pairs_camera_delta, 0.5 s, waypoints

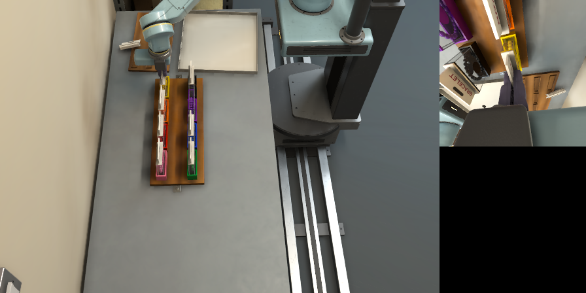R -178 -232 1529, -1 53 85, -100 2 -3, 2. Base. Camera 1281, 0 -53 -85

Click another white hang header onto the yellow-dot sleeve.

position x=+0 y=+2 z=+4 rotation rx=+0.4 ry=+0.4 rz=-0.3 grip=-2 | base forward=+0 left=+0 turn_left=+0.0
